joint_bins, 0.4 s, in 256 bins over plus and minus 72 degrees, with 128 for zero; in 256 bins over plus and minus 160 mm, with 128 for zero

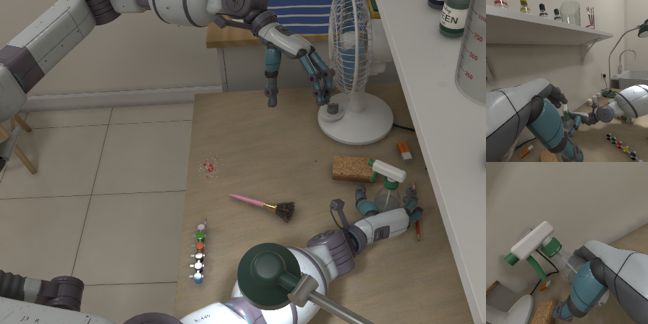R joints 124 16 -111 63 142 8 37, 1032 159 60, 16 93 -32, 98 -18 -3, 88, tips 21 3 153, 30 112 155, 6 110 155. L joints 135 66 -87 95 124 -40 -6, 828 255 291, 9 -56 -82, -82 43 -38, 106, tips 21 5 154, 30 -121 155, 6 -121 154. Torso joints 258. Camera 771 -617 1062, -6 67 -74, 100 0 -7

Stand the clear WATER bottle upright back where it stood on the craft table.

128 128 128 128 128 128 128 241 128 121 128 128 134 128 128 135 128 128 128 128 128 128 128 128 227 128 128 128 128 128 128 128 128 128 128
